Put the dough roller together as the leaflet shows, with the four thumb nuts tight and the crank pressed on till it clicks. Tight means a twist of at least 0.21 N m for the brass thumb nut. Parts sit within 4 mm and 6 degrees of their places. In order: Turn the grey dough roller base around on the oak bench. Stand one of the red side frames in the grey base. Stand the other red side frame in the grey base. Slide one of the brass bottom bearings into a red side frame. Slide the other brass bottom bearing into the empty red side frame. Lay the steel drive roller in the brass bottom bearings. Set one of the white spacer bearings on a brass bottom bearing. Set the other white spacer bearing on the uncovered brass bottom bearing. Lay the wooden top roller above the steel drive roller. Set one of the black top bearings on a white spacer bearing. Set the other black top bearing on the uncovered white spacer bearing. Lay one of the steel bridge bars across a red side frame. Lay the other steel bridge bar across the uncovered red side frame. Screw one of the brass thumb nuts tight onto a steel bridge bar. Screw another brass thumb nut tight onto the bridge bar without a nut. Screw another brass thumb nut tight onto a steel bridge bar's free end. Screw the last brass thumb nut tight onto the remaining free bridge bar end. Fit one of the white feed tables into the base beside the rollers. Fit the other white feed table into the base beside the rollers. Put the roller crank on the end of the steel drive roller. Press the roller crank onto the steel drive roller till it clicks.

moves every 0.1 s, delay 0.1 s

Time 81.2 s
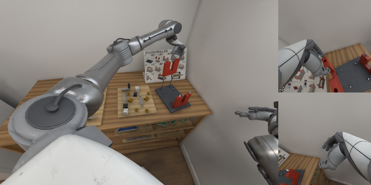C547 R613596306488571570599501516050t513518634i525584635m506584636r489584632e617621206 L566597417504598481407497462024t514479634i515424636m507452568r489454560e473558360 E536547

Lt505467490
Lt504467490
Lt504467490
L499497498500500501500t504467490
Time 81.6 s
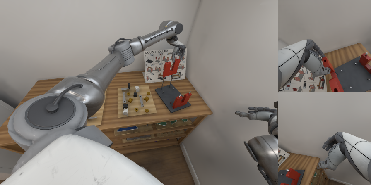C547 R613596306488570570599501516050t513518634i525584635m506584636r489584632e617621206 L567598417504598482407496463024t514479634i515424636m507452568r489454560e475558360 E536547

Lt504467490
Lt504467490
L499496498500500501500t504467490
L499496498499500502500t504467490
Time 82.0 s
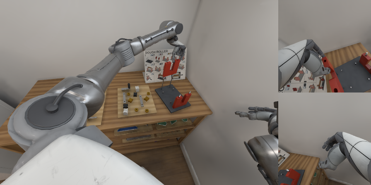C547 R613596306488571570599501516050t513518634i525584635m506584636r489584632e617621206 L567598417503598482407496463024t514479634i515424636m507452568r489454560e476558360 E536547

L499496498499500503500t504467490
L499496499499500503500t504467490
L499496499498500503500t504467490
L498496499t503467490
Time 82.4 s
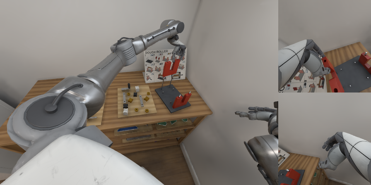C547 R613596306488571570599501516050t513518634i525584635m506584636r489584632e617621206 L567597418500598480407492463024t514479634i515424636m507452568r489454560e479556359 E536547

L498496498499500502500t503467490
L498496498t503467490
Lt503467490
Lt503467490
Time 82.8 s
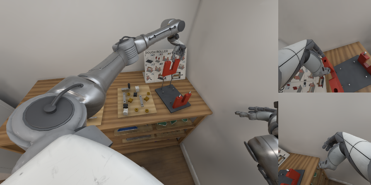C547 R613596306488570570599501516050t513518634i525584635m506584636r489584632e617621206 L566597418499598479408491463024t514479634i515424636m507452568r489454560e481555359 E536547

Lt503467490
Lt503467490
Lt503467490
L497497497t503467490
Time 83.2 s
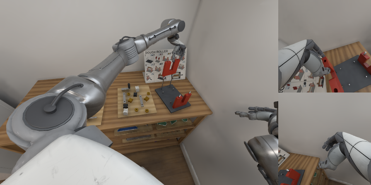C547 R613596306488570570599501516050t513518634i525584635m506584636r489584632e617621206 L566597418499598479408491463024t514479634i515424636m507452568r489454560e481555359 E536547

Lt503467490
Lt503467490
Lt502467490
Lt502467490
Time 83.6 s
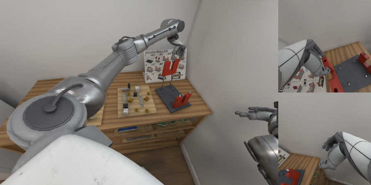C547 R613596306488570570599501516050t513518634i525584635m506584636r489584632e617621206 L566597418499598479408491463024t514479634i515424636m507452568r489454560e480555359 E536547

Lt502467490
Lt502466490
L498498498t502466490
L498499498t502467490
